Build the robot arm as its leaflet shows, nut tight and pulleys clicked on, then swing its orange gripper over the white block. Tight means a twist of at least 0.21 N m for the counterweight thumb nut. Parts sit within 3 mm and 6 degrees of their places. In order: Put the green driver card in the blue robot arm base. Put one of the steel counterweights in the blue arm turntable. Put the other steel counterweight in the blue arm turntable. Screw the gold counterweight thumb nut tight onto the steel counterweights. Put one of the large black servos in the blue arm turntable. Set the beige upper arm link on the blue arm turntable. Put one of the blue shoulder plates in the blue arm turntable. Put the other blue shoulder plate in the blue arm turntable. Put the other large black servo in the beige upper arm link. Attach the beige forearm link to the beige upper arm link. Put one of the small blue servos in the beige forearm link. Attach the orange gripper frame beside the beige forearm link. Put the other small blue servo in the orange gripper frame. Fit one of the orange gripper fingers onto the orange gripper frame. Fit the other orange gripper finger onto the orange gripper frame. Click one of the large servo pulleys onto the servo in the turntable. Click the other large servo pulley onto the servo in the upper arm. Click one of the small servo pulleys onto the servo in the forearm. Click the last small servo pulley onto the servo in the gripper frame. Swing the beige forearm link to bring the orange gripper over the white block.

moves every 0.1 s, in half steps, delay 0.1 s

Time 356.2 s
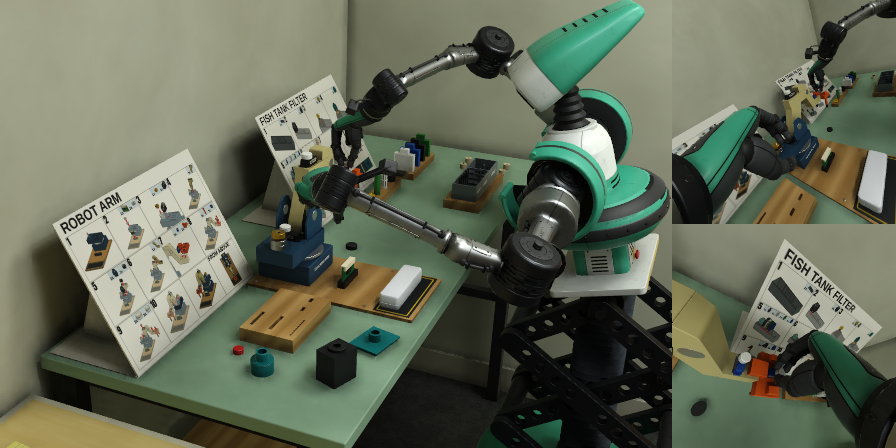C524 R509682751498600503425497566006t514536625i524555625m506558626r490543556l478541551e592628790 L502667646512585552542543420027t514474625i524432625m507432626r490460566l478461559e579667586

hold
Rt501507498i499498499m500495498
Rt500501500i500499500m500499500
Rt500499500i500501500m500501500
Rt500499500i500502500m500502500
Rt500498500i500503500m500502500
Rt500498500i500503500m500503500
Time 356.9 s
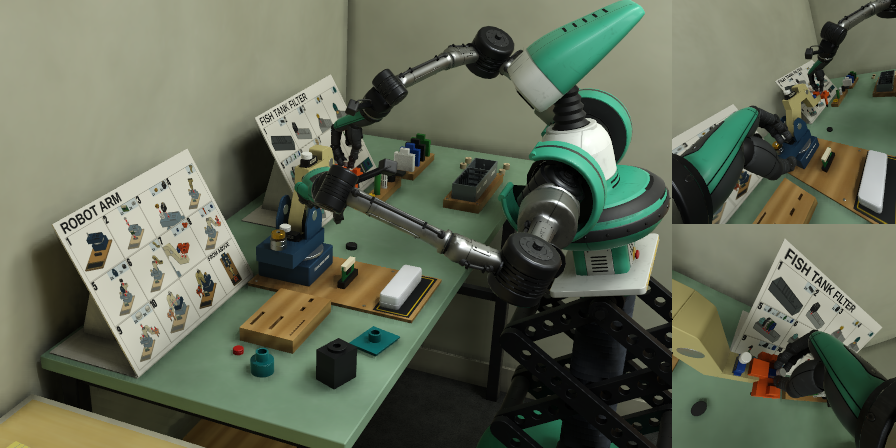C524 R509682751498600503425497566009t514534625i524556625m506561626r490543556l478541551e592628790 L502667646512585552542543420027t514474625i524432625m507432626r490460566l478461559e579667586

Rt500494499i500507500m500505499r500499502l500499502
Rt501496499m500503499r500498506l501497503
Rr500499505l501498505
Rm500499500r500499503
R500488502i500503501r500500502l500500502 L496488516498498500500
